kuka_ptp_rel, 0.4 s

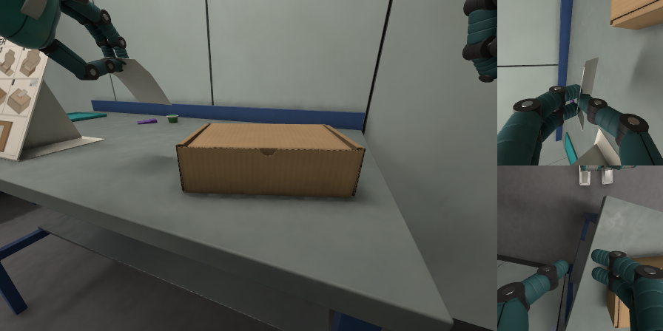R joints 94 77 -50 122 108 -100 -19, 388 -209 173, -2 5 -100, 1 100 5, 26, tips 0 -22 145, 12 21 147, -12 21 147. L joints 75 91 -55 140 28 -61 83, 534 235 187, 90 -13 -42, -42 5 -91, 0, tips 0 5 145, 12 -6 146, -12 -7 146. Torso joints 440. Base. Head 4 22. Camera 196 6 156, 92 6 -38, 6 -100 0

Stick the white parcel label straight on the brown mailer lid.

R: PTP_REL {A1 1.27, A2 -9.84, A3 -2.51, A4 -17.40, A5 -4.13, A6 0.11, A7 -7.81}
R: GRIP(26.0)
L: PTP_REL {A1 8.48, A2 -21.99, A3 -4.48, A4 -0.45, A5 -4.17, A6 -24.62, A7 3.52}
L: SET_thumb({thumb_x 0.0, thumb_y -0.7, thumb_z 0.2})
L: SET_middle({middle_x 0.0, middle_y 0.2, middle_z 0.0})
SET_base({forward 0.3, left -0.3, turn_left -0.01})
